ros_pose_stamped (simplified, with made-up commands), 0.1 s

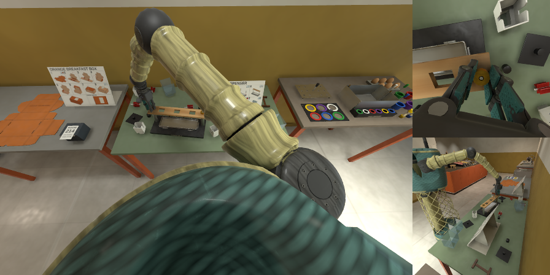R 936 -114 911, 1 1 -100, 91 41 1, 25. Base. Head -34 57. Camera 108 -39 1635, 45 -31 -84, -56 -83 0
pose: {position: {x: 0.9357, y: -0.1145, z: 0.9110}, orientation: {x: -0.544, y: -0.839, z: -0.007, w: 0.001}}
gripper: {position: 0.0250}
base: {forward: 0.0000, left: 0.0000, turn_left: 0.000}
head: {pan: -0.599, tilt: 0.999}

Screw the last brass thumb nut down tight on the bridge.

pose: {position: {x: 0.9364, y: -0.1173, z: 0.9137}, orientation: {x: -0.734, y: -0.679, z: -0.007, w: -0.001}}
gripper: {position: 0.0220}
head: {pan: -0.597, tilt: 0.999}
